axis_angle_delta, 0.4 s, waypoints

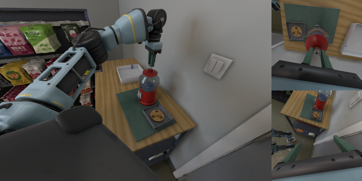R 310 -193 1215, 38 50 -78, 92 -11 38, 110. L 617 310 1146, 1 0 -100, 57 82 0, 27. Base. Head 39 40. Camera 156 54 1370, 60 48 -64, 63 -78 0

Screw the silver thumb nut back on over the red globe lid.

right position: 0.0 0.0 0.1; rotation: 0.01 1.00 0.09 0.9
left position: 0.0 0.0 -1.3; rotation: 0.51 0.27 -0.82 0.8; gripper: 0.0
base: 0.0 0.0 0.0
head: -0.1 0.0
